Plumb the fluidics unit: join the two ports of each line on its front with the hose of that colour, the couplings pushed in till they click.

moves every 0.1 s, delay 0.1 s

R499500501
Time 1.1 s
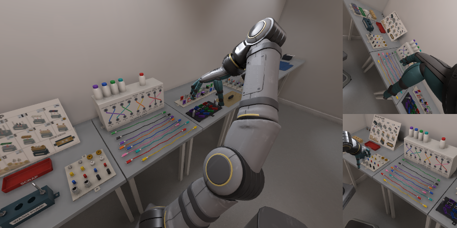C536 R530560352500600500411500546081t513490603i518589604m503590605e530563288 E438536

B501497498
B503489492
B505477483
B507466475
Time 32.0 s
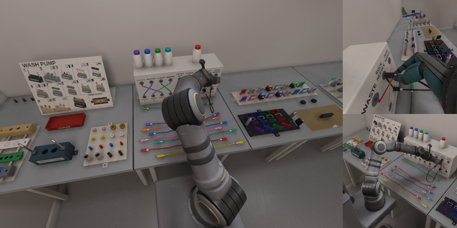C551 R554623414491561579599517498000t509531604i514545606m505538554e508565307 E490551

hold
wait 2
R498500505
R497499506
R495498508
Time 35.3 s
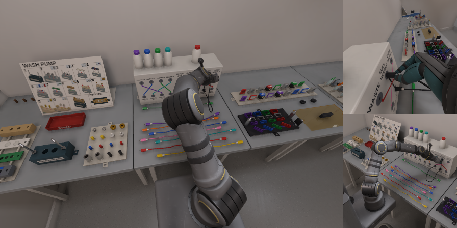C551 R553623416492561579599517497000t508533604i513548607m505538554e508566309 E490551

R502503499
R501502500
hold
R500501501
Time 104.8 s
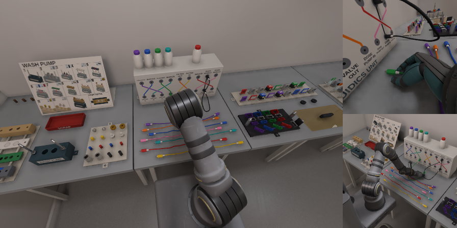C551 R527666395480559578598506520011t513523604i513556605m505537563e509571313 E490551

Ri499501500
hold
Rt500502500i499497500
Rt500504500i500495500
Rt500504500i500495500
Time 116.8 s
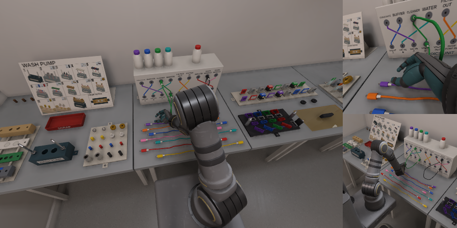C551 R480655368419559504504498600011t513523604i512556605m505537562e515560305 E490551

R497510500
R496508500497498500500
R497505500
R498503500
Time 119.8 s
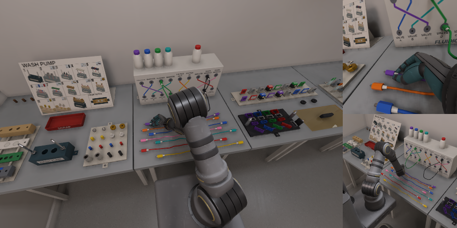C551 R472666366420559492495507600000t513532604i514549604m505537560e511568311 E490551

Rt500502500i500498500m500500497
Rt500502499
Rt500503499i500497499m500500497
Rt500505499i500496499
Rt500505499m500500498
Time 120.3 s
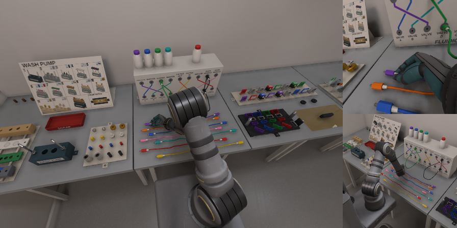C551 R472666366420559492495507600000t513532604i514549605m505537557e511568311 E490551

R501499500m500500498
R502497500i501495499
R504493501
R508487501t500503499i500497499
R513482502502502500500m500500501
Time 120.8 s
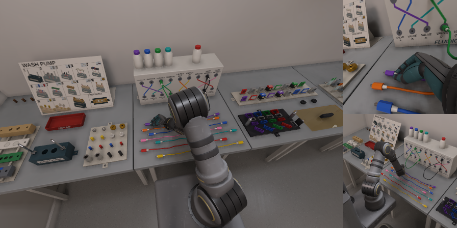C551 R472665366420559492495507600000t513532604i514548605m506537554e512567311 E490551

R517479502504504500500m500500502
R517477501507507500500e505485485
R515477500510509500500m500500502e501486483
R510477499513512500500
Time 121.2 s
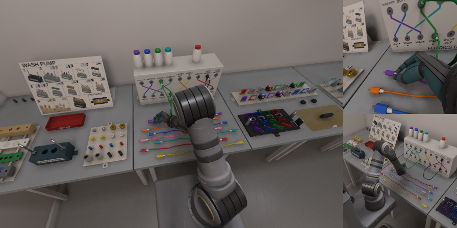C551 R477659367420560498499503600000t513532604i513549605m506537556e514562307 E490551

R506478499515514499500
R502479498516515498500
R501480497516516497500
R500480497516516497500
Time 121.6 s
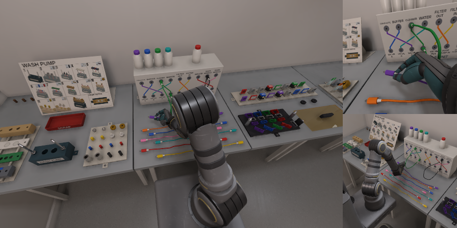C551 R480651367422559520515486598000t513532604i513549605m506537557e513558300 E490551

R500479498515517496500
R500479498514517495500
R499478498513518495500t501504499i501496499
R499478499510518496500
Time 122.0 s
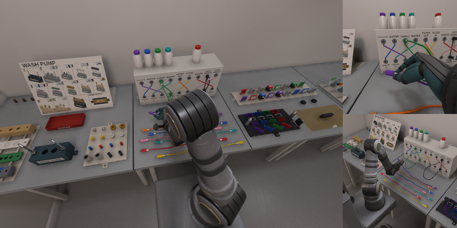C551 R480644367431556545532468589000t513532604i513549605m506537557e511556294 E490551

R500478501507519497500m500500499
R502479503501518499500
R503481506496516503500t500503499i500497499
R505484510490514506500m500500501
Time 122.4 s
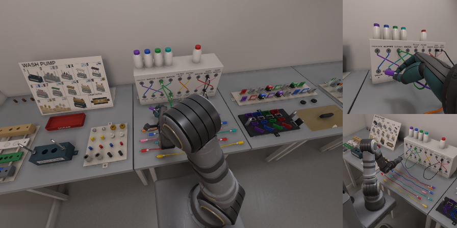C551 R480636368445554564548458577000t513532604i514549605m506537556e510553288 E490551

R506486513487513509500
R507486514485512511500
R508487515485511513500
R508488515485511514500
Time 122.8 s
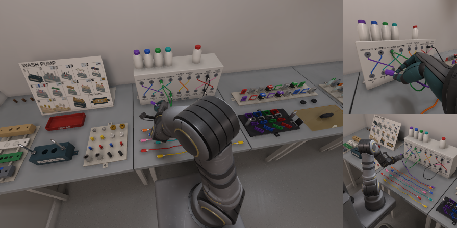C551 R482631371450558565563473573000t513532604i513549605m506537557e516550283 E490551

R508491515485511514500
R508494516486511514500
R508500516486512514500
R508505517487512514500
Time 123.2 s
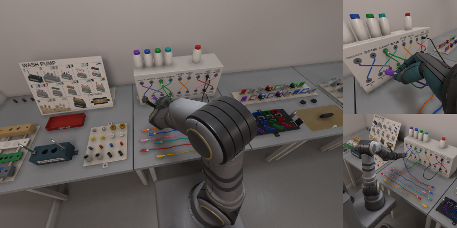C551 R484628376449561561575497566000t513532604i513549605m506537557e520548282 E490551

R508510517488513514500
R509514518489513514500
R509517518490514514500
R507519517491515514500
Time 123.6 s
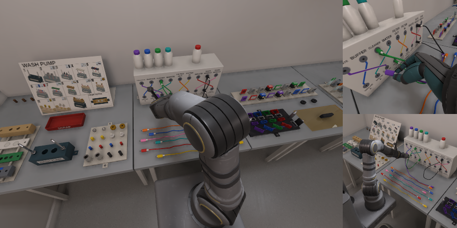C551 R487630382448561559583520553000t513532604i513549605m506537557e519550285 E490551

R505520516492517513500
R503520514493518512500
R501521513494519511500
R499522512495519509500
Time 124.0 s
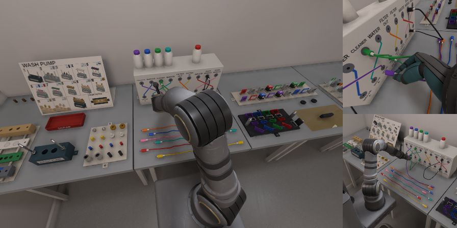C551 R488637388450559563586538533000t513532604i513549605m506537557e515553292 E490551

R498524512496520507500
R497523511497520505500
R497521511498518504500
R497516511499514502500
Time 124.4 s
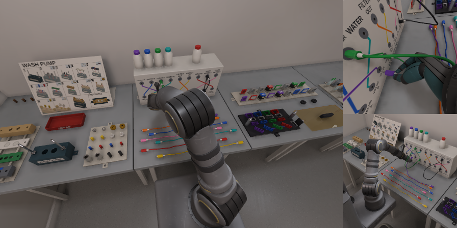C551 R488645392460558571588547510000t513532604i513549605m506537557e510559299 E490551

R498511510499510501500
R499506508
R499502506e495506503
hold
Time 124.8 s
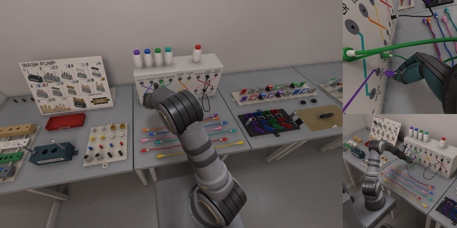C551 R487650396470559575587549497000t513532604i513549605m506537557e506564304 E490551

R500499502
hold
hold
hold
R501498502
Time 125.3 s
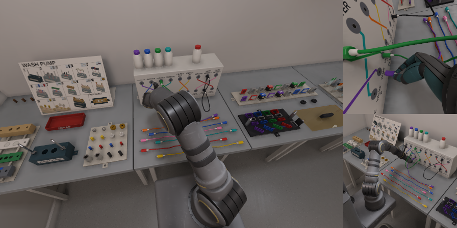C551 R487650397470559575587549497000t513532604i513549605m506537557e505565304 E490551

R502496504
R501497505
R501498505
R500499505
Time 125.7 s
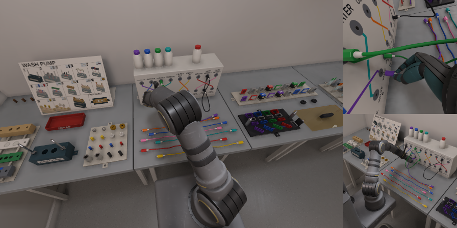C551 R487649398470559575587549497000t513532604i513549605m506537557e506565304 E490551

R500499505
R500499506
R500500505
R500500504
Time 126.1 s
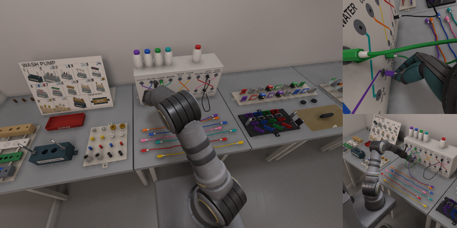C551 R487649400470559575587549497000t513532604i513549605m506537557e506566305 E490551

hold
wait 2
R501500504t502504499i501495499m500500499
R502501507t502505499
R501501508t501506498i501494498m500500498
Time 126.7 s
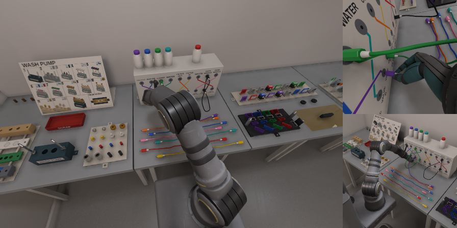C551 R487649400470559575587549497000t512533604i513549605m506537557e506566306 E490551

R500501508
R499500508t503505499i501493498m500500498
R498500509t504504499
hold
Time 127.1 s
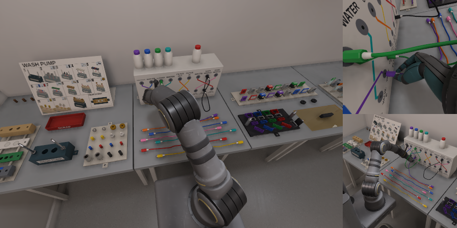C551 R487649402470559575587549497000t510534603i513550605m506537555e506567308 E490551

hold
hold
R499500508
R498500509
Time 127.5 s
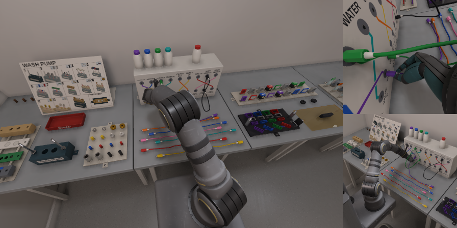C551 R487649402470559575587548497000t510535603i513550606m506537554e505567308 E490551

R498500512501500501500
R497500514
R496500516
hold
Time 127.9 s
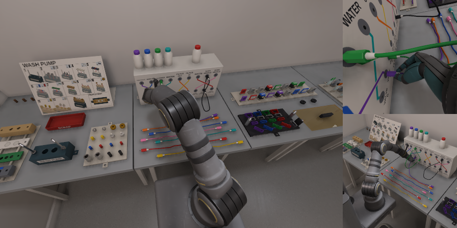C551 R487649403470559575587549496000t509536603i513552606m506537554e505568309 E490551

R498500509
R499501506
R501501501
R503502497
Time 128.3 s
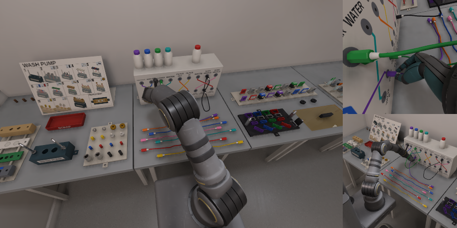C551 R486649404470559575587549496000t509536603i513552606m506537554e505569310 E490551

R503502497
R502501498500500500500t502504499i501493498
Rt502504499
Rt502503500i501496499m500500501
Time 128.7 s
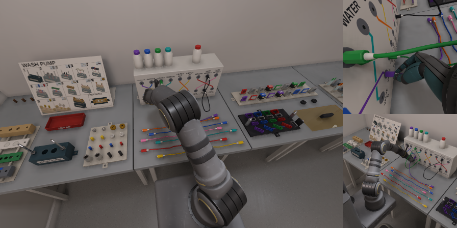C551 R487649402470558575587549497000t511533604i513549605m506537554e506567307 E490551

Rt502503499m500500502
hold
R501498499t502500499i500499499
R502495497t501495500i499504499m500500502
R503491492500499500500t501491501i499507500m500498504
R504487488500498500500t500491501
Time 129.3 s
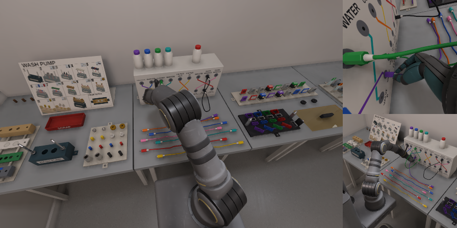C551 R488648401470558575587549497000t513531604i514550605m506537557e506567307 E490551

R504484483500495499500m500499503
R503483480501491499500
R502482479501486497500m499500502
R501480481502483496500m499501502
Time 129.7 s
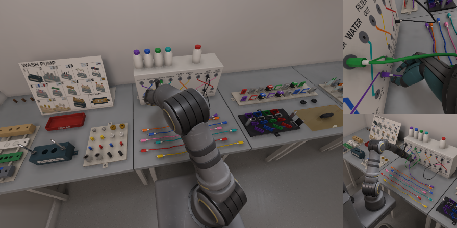C551 R488643395465558573588548504010t513523605i513555605m506536560e509561302 E490551

R502479483503481494500
R502478485504480493500m500501501
R502478486504480491500
R501478487505481490500
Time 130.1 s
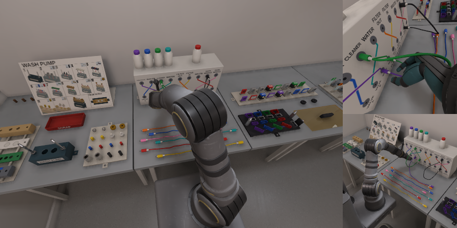C551 R488636389453558566587541525011t513523605i513556605m505536562e514554294 E490551

R499479486506482488500
R496480485508483487500
R494482484509484486500
R494483483509485485500
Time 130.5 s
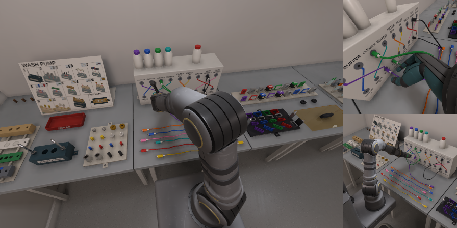C551 R487629384448561560584526547011t513523605i513556605m505536562e519550287 E490551

R494486483508487484500
R493488483507488483500
R492491483506489482500
R492493482505490481500
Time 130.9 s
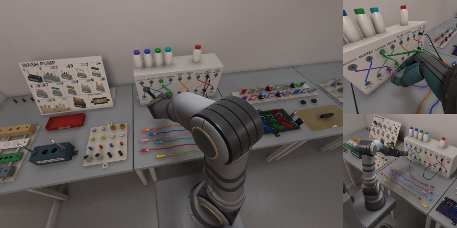C551 R485625378451565557578505562011t513523605i513556605m505536562e522548281 E490551

R493494481506490480500
R493496478507491480500
R493498476508491480500
R493503475509492480500
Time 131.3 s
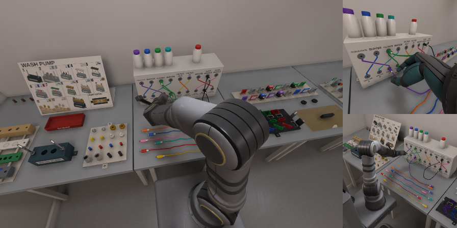C551 R482624372459572555568484572011t513523605i513556605m505536562e523547279 E490551

R492514482508491481500
R491519483508489483500
R491521481508487485500
R492523480508485488500
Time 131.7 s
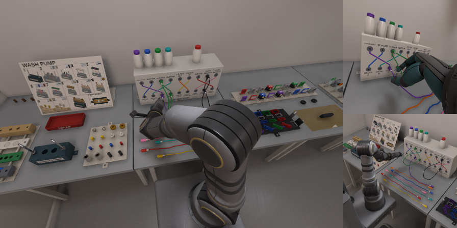C551 R479629365468575559553463576011t513523605i513556605m505536562e521548279 E490551

R494524482506483493500
R495525486502482498500e488504506
R498526492498481503500
R500525497495481506500
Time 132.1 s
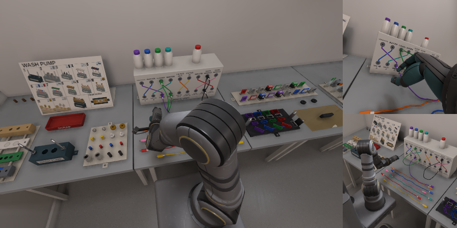C551 R477637359462573557534454582011t513523605i513556605m505536562e517549281 E490551

R502525500493481508500
R503523502491481509500
R503521502489482510500
R503519503487483511500
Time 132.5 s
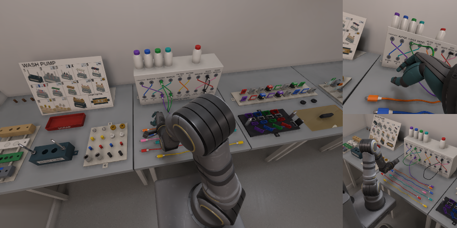C551 R476645359445573540518463591011t513523605i513556605m505536562e515551286 E490551

R502517503485485511500
R502516503484486511500
R502516503483487511500
R502516502483488511500
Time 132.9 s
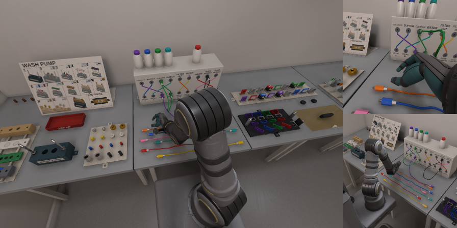C551 R476651359430570517505481598011t513523605i513556605m505536562e516554294 E490551

R501516502484489510500
R500515502485490508500
R500513501488492506500
R498511500491494504500
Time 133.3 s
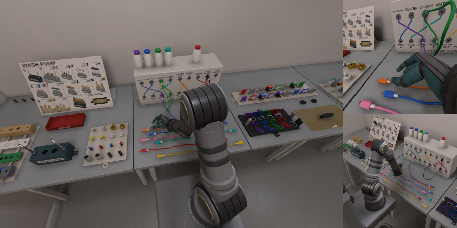C551 R476657359422562495493500600011t513523605i513556605m505536562e518558303 E490551

R497509500494496503500
R496507500
R497504500
R498503500
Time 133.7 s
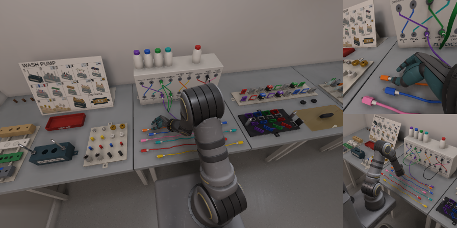C551 R475660358421559487489507599011t513523605i513556605m505536562e518561307 E490551

R499501500
hold
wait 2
R497501500
R493502499
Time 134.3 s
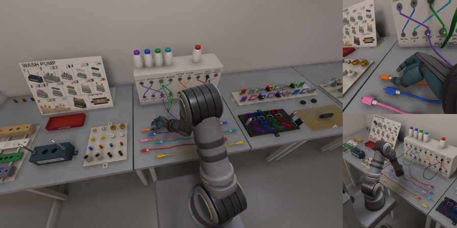C551 R475660358421559487489507599011t513523605i513556605m505536562e518561308 E490551

R488506497
R485509497
R487512497
R491512498
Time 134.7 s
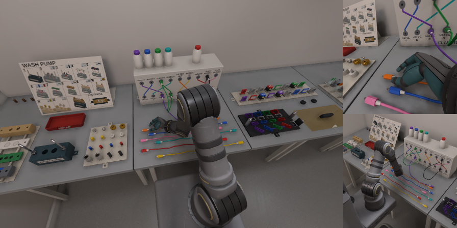C551 R471662357420559487489507599011t513523605i513556605m505536562e516563308 E490551

R496510499
R498507500
hold
hold
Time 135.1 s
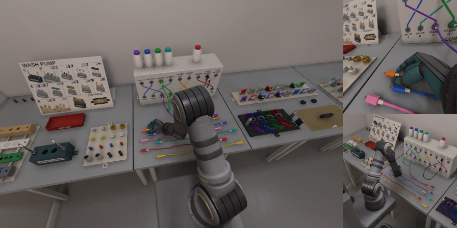C551 R469666357420559487489507599010t513523605i513555605m505536562e514565310 E490551

Ri499501500
hold
hold
Rt500506500i500496500
hold
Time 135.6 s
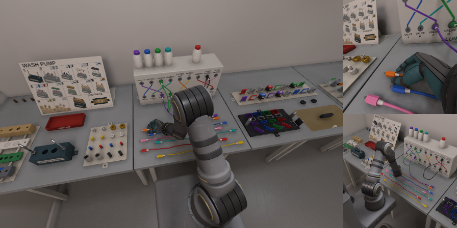C551 R468666357420559487489506599010t513523605i513555605m505537562e514566310 E490551

Rt500506500i500496500
Rt500506500i500495500
Rt500506500i500495500
Rt500503499i500498499
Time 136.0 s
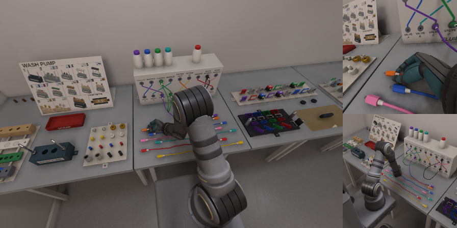C551 R468666357420559487489506599003t513529605i513552606m505537562e514566310 E490551

Rt500506498i500495498m500500498
R501502500t501509497i501492497m500500497
Ri501492498
Rt500507498m500500497
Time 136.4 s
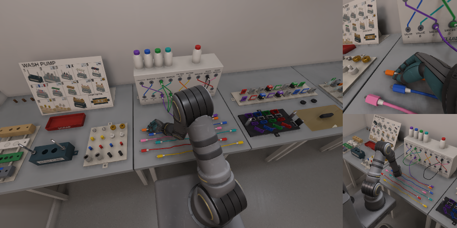C551 R468666357420559487489506599000t513532604i514549605m505537561e514566310 E490551

Rm500500497
hold
Rm500500497
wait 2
Rm500501498
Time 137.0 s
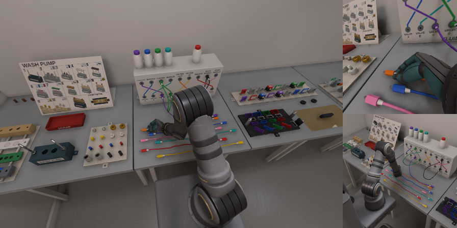C551 R468666357420559487489506599000t513533604i514548605m505537556e514566311 E490551

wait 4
R501498500
R503495500e499497495
R506490501
R511486502501500500500t500505499i500496499
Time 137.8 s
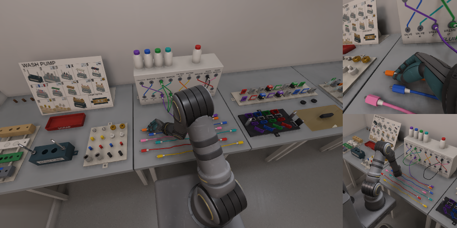C551 R469665357420559487489507599000t513533604i514548605m505538554e514565310 E490551

R515481503503502498500t500504499m500499501
R517479503506504497500m500499502
R516478502510506495500
R513479500513508493500m500500502
